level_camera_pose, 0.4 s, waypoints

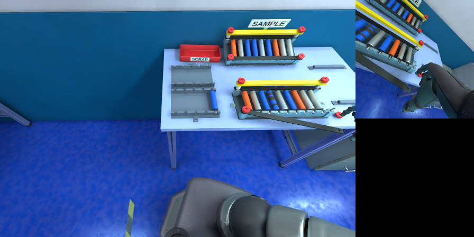R 627 502 288, 0 100 0, 23 0 97, 62, tips 15 -7 124, 15 97 125, 6 43 75, -10 40 66, -22 39 60. Base. Camera 573, 0 85 53, 100 0 0
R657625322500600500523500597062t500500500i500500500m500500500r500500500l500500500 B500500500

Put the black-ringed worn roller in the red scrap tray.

R649625327500600500544500590032t500521500i500478500
